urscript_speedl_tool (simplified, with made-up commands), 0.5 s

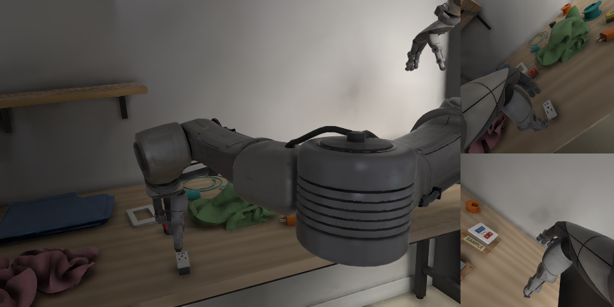R 628 84 1247, 0 100 0, -36 0 93, 104, tips 9 -10 133, 25 112 135, 7 113 135, -11 113 131. L -132 345 692, 0 100 0, 23 0 -97, 59, tips 12 -13 134, 26 -88 135, 6 -89 135, -11 -43 71. Base. Camera 427, -2 25 97, 100 7 0

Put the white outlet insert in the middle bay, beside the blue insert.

right: speedl(in_tool([0.000, 0.000, 0.000, 0.00, 0.00, 0.00]), a=5)
right: rq_move(0)
right: set_thumb([0.000, 0.000, 0.000])
right: set_index([0.000, 0.000, 0.000])
right: set_middle([0.000, 0.000, 0.000])
right: set_ring([0.000, 0.000, 0.000])
left: speedl(in_tool([0.004, -0.002, -0.001, 0.00, 0.00, 0.00]), a=5)
left: rq_move(110)
left: set_thumb([0.000, 0.000, 0.000])
left: set_index([0.000, 0.000, 0.000])
left: set_middle([0.000, 0.000, 0.000])
left: set_ring([0.000, 0.000, 0.000])
set_base([0.000, 0.000, 0.000])
